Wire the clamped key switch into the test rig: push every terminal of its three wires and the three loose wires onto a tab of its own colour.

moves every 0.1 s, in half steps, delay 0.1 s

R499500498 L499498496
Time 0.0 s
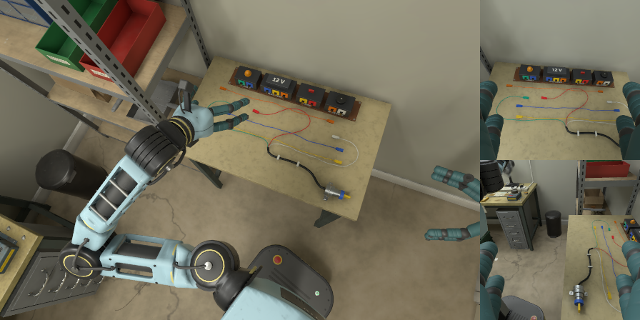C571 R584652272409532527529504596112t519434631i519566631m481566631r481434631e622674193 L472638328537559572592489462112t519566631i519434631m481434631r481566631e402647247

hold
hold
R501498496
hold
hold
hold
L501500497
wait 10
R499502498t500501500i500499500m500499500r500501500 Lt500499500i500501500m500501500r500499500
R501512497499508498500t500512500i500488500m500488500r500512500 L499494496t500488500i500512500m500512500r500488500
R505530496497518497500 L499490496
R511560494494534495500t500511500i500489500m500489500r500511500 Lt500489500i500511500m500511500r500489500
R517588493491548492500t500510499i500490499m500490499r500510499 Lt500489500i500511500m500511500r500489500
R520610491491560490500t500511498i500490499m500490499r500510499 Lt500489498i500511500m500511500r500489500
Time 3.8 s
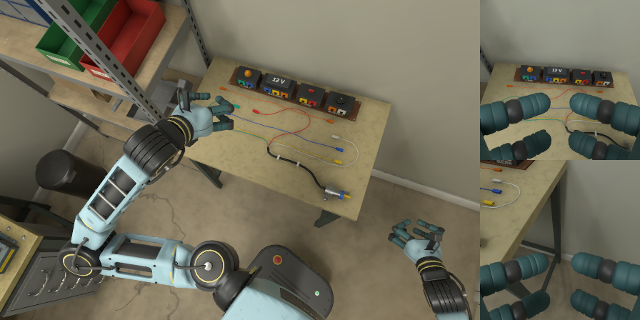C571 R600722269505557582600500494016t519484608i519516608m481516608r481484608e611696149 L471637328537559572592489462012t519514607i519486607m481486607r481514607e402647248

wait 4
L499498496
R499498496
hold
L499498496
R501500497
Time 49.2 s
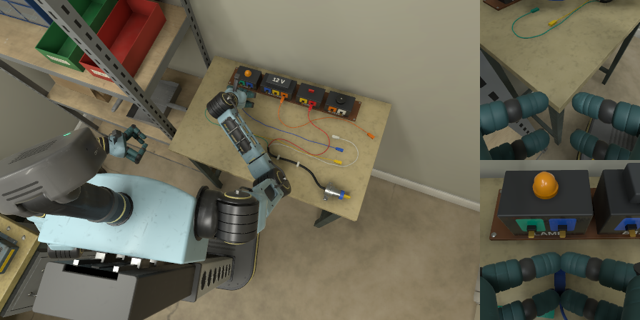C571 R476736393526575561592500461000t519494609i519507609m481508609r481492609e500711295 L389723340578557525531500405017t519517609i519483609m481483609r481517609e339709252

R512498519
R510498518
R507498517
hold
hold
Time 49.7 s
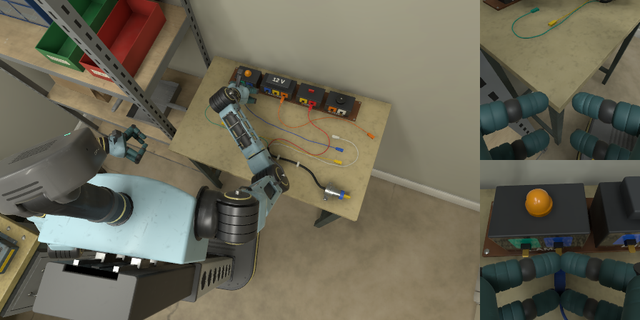C571 R478736397527575561591500459000t519494609i519507609m481508609r481492609e499710298 L389723340578557525531500405017t519517609i519483609m481483609r481517609e339709252

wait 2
R502500499500496500500
R503500501500494500500
R503500501500494500500
R503500501
R503498503
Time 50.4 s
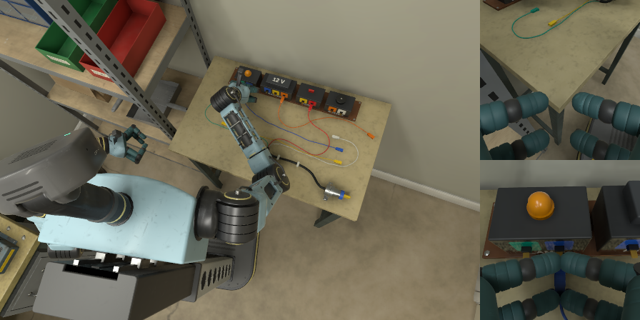C571 R478736398526575561592500461000t519494609i519507609m481508609r481492609e500710298 L389723340578557525531500405017t519517609i519483609m481483609r481517609e339709252

R504498507
R504498507
R504498505504500499500
R502496499515500493500
R501496497526500490500
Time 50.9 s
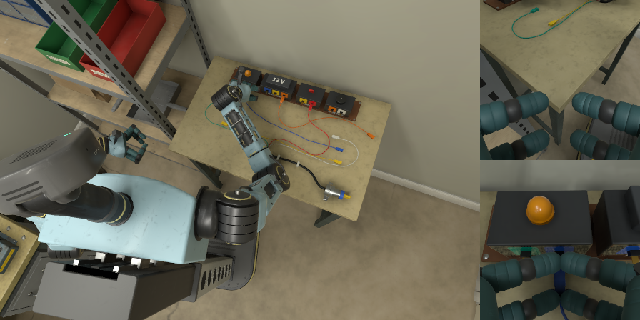C571 R479736399526574562592500462000t519494609i519507609m481508609r481492609e500709298 L389723340578557525531500405017t519517609i519483609m481483609r481517609e339709252

R499496496535500485500e515512468
R498496494539500484500
R498494494541500483500
R498494494541498485500e498518459
R498494494543498484500e486522454
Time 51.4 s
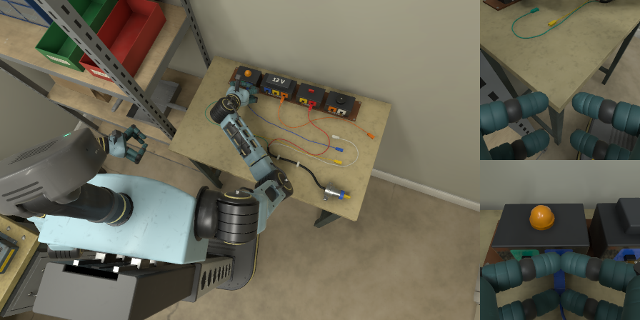C571 R479734399532556576592499462000t519494609i519507609m481508609r481492609e502712293 L389723340578557525531500405017t519517609i519483609m481483609r481517609e339709252

R498496494539498484500e475524455
R500498500528500489500
R504498507517500493500e476512484
R508498518e474508498
R513500527t500500499e470506503
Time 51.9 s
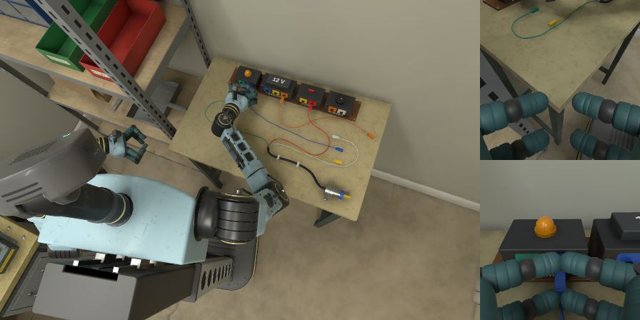C571 R479733399536534587593500462000t519494609i519507609m481508608r481492608e498715285 L389722340578557525531500405017t519517609i519483609m481483609r481517609e339709252

R515500529e476502510
R515498527m500498500
hold
R509502516m500498501
R506502505t500501500
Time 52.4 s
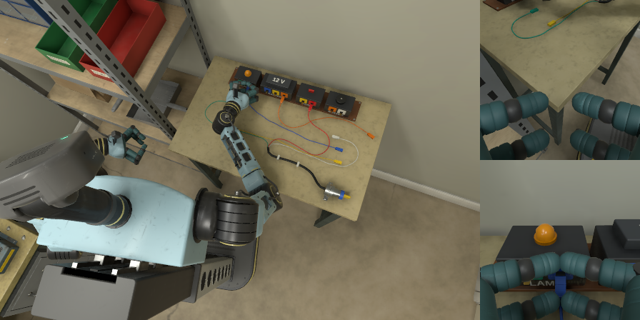C571 R479733401536533587593500462000t519493608i519507609m481508606r481492606e494716285 L389722339578557525531500405017t519517609i519483609m481483609r481517609e339709252

R500502494t500502500i500498499
R498504488
R497504484
hold
hold
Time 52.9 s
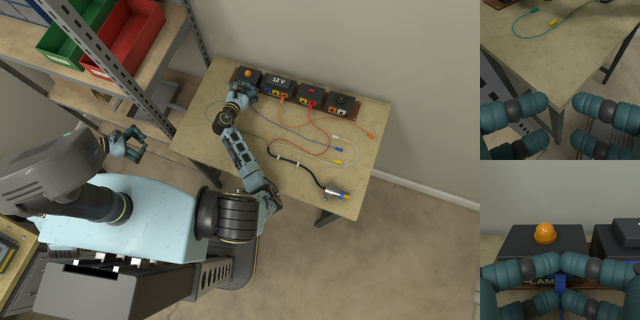C571 R479733400536532588593500462000t519494609i519507609m481508608r481492608e494717284 L389723340578557525531500405017t519517609i519483609m481483609r481517609e339709252

Rt500501499
hold
hold
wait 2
R501498496
hold
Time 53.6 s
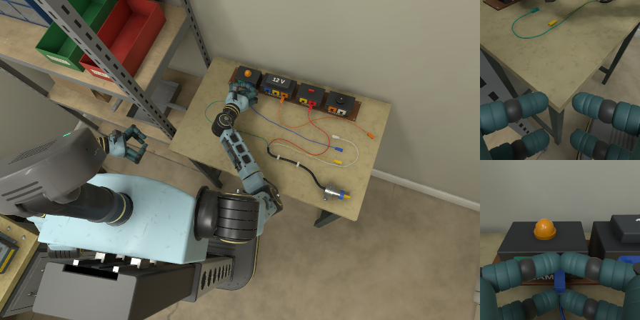C571 R479733399536532588593500462000t519494609i519507609m481507608r481492609e494717283 L389723340578557525531500405017t519517609i519483609m481483609r481517609e339709252

hold
Ri500499499r500502499
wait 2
R503500501t500499500i500499499r500501500
Rt500495500i500504499m500504500r500496500
Rt500490500i500509500m500508501r500492500
R502498499498500501500t500490500i500510500m500510501r500490501
R500492494495500504500
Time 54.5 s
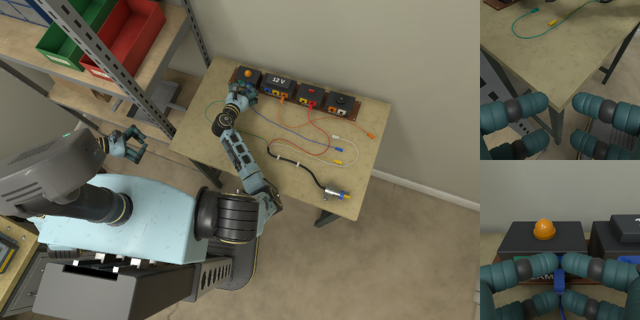C571 R479733399536532587593500462004t519490609i519510608m481510608r481490608e494717283 L389723340578557525531500405017t519517609i519483609m481483609r481517609e339709252

R496486487487496506500i500503500
R490478476476490510500
R486470469464482511500
R479468460459468511500e544490501
R476470457463454510500e562484497
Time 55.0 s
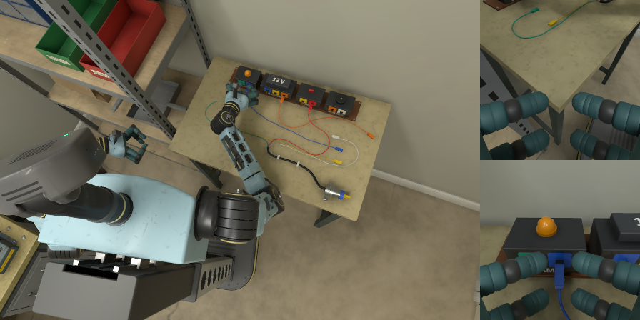C571 R478731396531544584594500466018t519483609i519517609m481517609r481483609e496717283 L389723340578557525531500405017t519517609i519483609m481483609r481517609e339709252

R472478457475442508500e579478484
R472486457487434504500e590472474
R470494457497430503500e597462467
R470498457501426504500
R470498459503426503500
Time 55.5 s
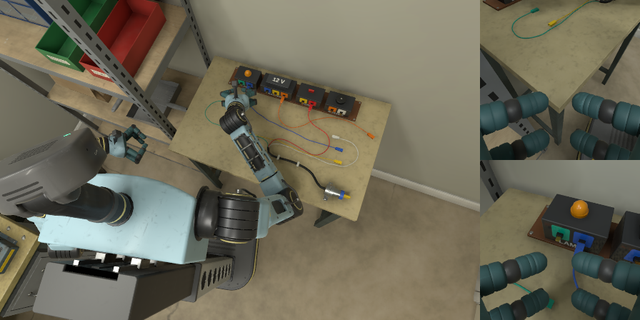C571 R471727388497559581600500504018t519483609i519517609m481517609r481483609e511712279 L389723340578557525531500405017t519517609i519483609m481483609r481517609e339709252

R470500459504426505500
R470500459506426505500
R471500461506426505500
R473500460506426505500
R474500464503428503500
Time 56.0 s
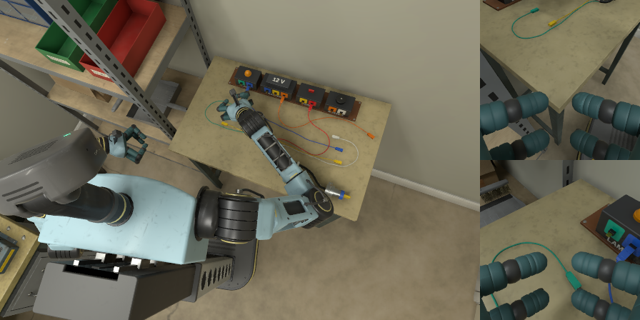C571 R464727380455556569584501554018t519483609i519517609m481517609r481483609e529700277 L390723340578557525531500405017t519517609i519483609m481483609r481517609e339709252

R476506464503430503500
R474512464503434503500
R473524462504440505500
R474532464504450505500
R480532469503462503500
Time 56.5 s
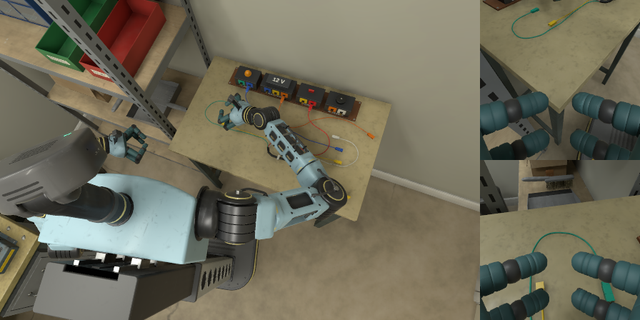C571 R457730372427554542550501587018t519483609i519517609m481517609r481483609e535692282 L390723340578557525531500405017t519517609i519483609m481483609r481517609e339709252

R486526477503474501500
R491516486
hold
R499502496500498500500
R499500498
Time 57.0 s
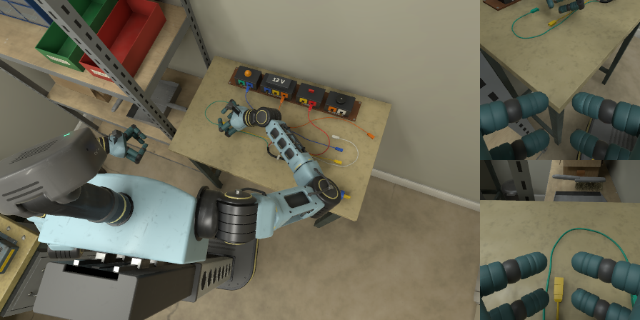C571 R454734367420552529534500594018t519483609i519517609m481517609r481483609e532695283 L390723340578557525531500405017t519517609i519483609m481483609r481517609e339709252

hold
hold
R494506500500502500500
R488516502500506500500
R482528503500508500500
R482532503500510500500
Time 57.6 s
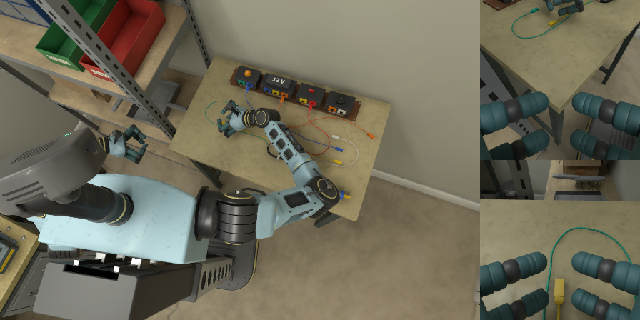C571 R453736367420552529535500594018t519483609i519517609m481517609r481483609e531695283 L390723340578557525531500405017t519517609i519483609m481483609r481517609e339709252

R489528504
R496520508
R505512515
R509504522
R509498520
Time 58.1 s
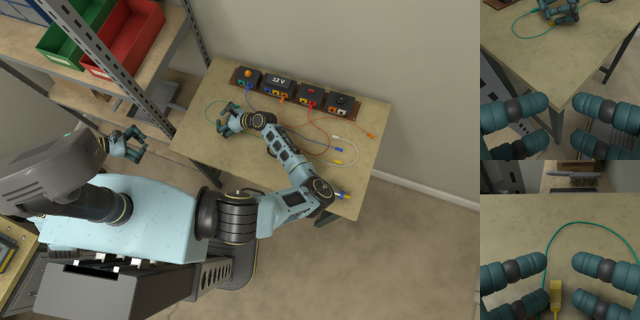C571 R452741369421552532538501592018t519483609i519517609m481517609r481483609e529698284 L390722340578557525531500405017t519517609i519483609m481483609r481517609e339709252

R506494513
R508486498
R508480487
R511476482
R511478482
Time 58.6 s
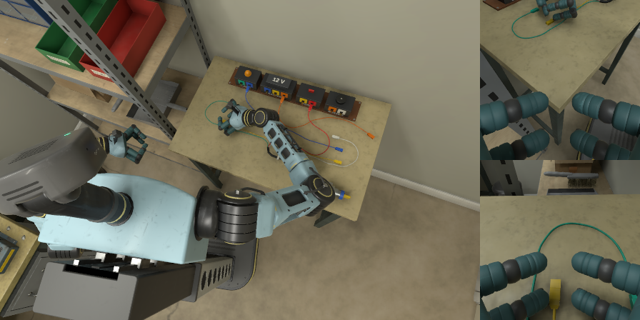C571 R454739371421552532538500592018t519483609i519517609m481517609r481483609e529697285 L390723340578557525531500405017t519517609i519483609m481483609r481517609e339709252

hold
R504492492
hold
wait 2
R499504498
R500510500502502499500
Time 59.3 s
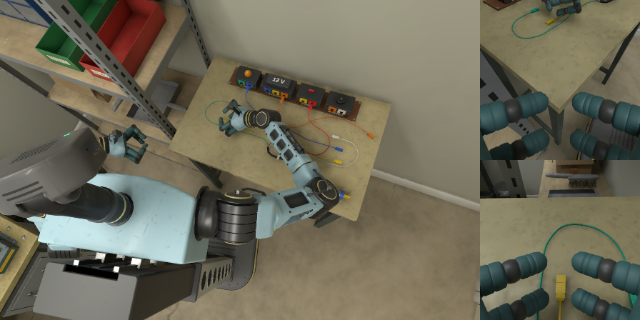C571 R455737369421552532538500592018t519483609i519517609m481517609r481483609e531696283 L390723340578557525531500405017t519517609i519483609m481483609r481517609e339709252

R500518500502504499500
R500524500500506500500
R500524500500506500500
R500520500
hold
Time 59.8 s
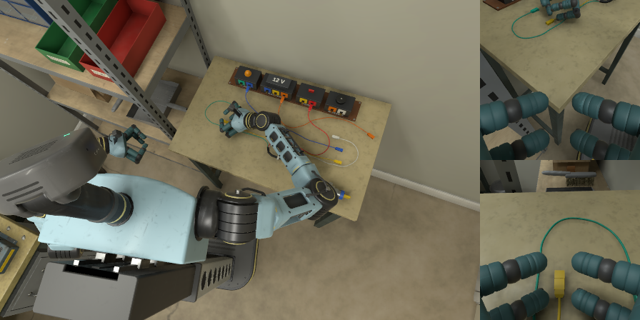C571 R455740369422552535541500591018t519483609i519517609m481517609r481483609e530697282 L390723340578557525531500405017t519517609i519483609m481483609r481517609e339709252

hold
hold
R499502498t500505500i500495500m500495500r500505500
hold
Rt500505500m500495500
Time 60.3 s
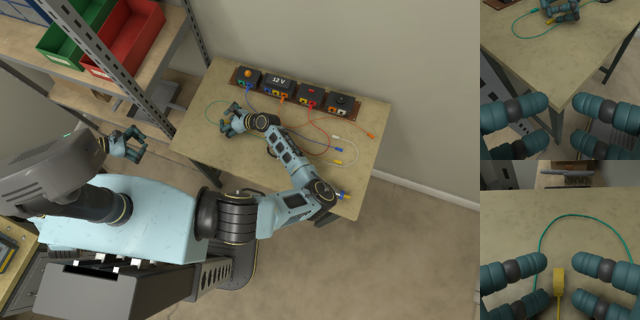C571 R455742369422552535541500591016t519483609i519516609m481517609r481483609e530697282 L389722340578557525531500405017t519517609i519483609m481483609r481517609e339709252

Rt500505500i500495500m500495500r500505500
Rt500505500i500495500m500495500r500505500
Rt500505500m500495500r500505500
Rt500505500i500495500m500495500r500505500
Rt500504500i500495500m500495500r500505500
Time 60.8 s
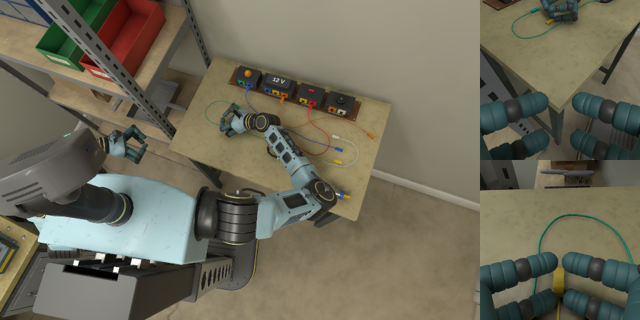C571 R455742369422552535542500591001t519492609i519509609m481510609r481490609e530697282 L389723340578557525531500405017t519517609i519483609m481483609r481517609e339709252

Rm500496500r500505500
R499502496t500501498i500498498m500498498r500502498
R496502495t500501498m500498498r500502498
hold
Rt500501499
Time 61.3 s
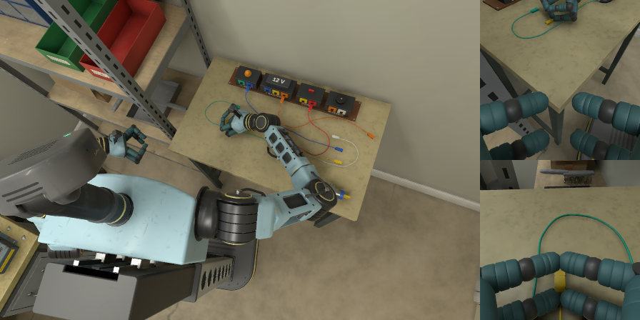C571 R455742369422552536542500591000t519494609i519507609m481508609r481492609e530697282 L390723340578557525531500405017t519517609i519483609m481483609r481517609e339709252

R499500496500500500500i500499499
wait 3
R499496498500502500500
R501488497500504500500
R505476503500516500500
R513464507500530500500
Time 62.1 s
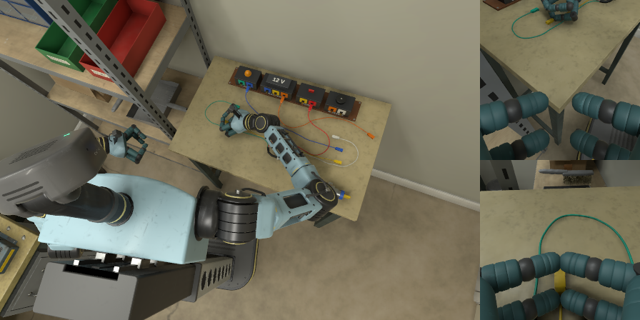C571 R455741369423552537543500590000t519494609i519507609m481508609r481492609e530697282 L390723340578557525531500405017t519517609i519483609m481483609r481517609e339709252

R523462512500550500500
R531464513500564500500
R543470516501572502500
R552474517503576503500
R562482518503580501500
